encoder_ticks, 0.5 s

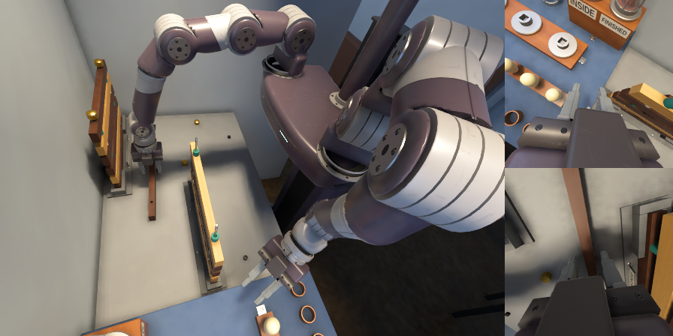R joints -4 90 -3 74 -1 18 -82, 498 -159 781, 0 0 -100, 100 -7 0, 44. L joints 50 28 59 118 -20 -64 -13, 292 361 965, 60 25 -76, 39 -92 0, 34. Torso joints 858. Base. Camera 433 435 1522, -33 -55 -76, -93 30 19
2004,3077,2015,2893,2042,2252,1116,44,2621,2366,2723,3393,1824,1315,1904,34,858,0,0,2048

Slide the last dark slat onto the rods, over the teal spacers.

2003,3131,2013,2836,2042,2253,1118,44,2621,2366,2724,3393,1824,1315,1904,34,858,0,0,2048
